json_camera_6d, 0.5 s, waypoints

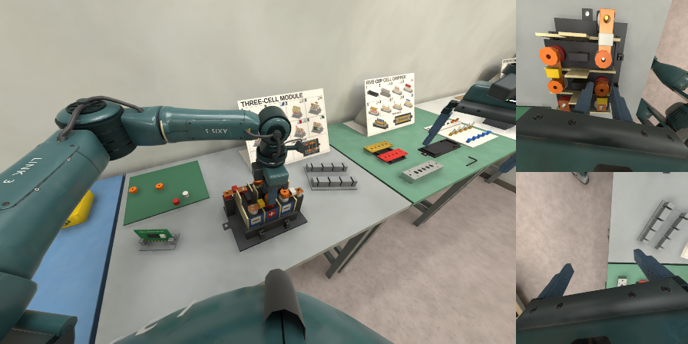R 427 -43 356, 1 76 65, -63 -51 59, 110. L 32 65 481, 1 76 65, 25 63 -74, 31. Base. Camera 499, 0 -75 -66
{"right": {"position": [0.427, -0.043, 0.356], "rotation": [-0.780, 0.411, -0.471, -0.625, -0.507, 0.594], "gripper": 0.110}, "left": {"position": [0.032, 0.065, 0.481], "rotation": [0.967, -0.170, 0.187, 0.253, 0.629, -0.735], "gripper": 0.031}, "base": [0.000, 0.000, 0.000]}

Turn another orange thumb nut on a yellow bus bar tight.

{"right": {"position": [0.427, -0.043, 0.356], "rotation": [-0.780, 0.412, -0.471, -0.625, -0.507, 0.594], "gripper": 0.110}, "left": {"position": [0.032, 0.065, 0.481], "rotation": [0.112, -0.651, 0.750, 0.994, 0.070, -0.088], "gripper": 0.031}, "base": [0.000, 0.000, 0.000]}
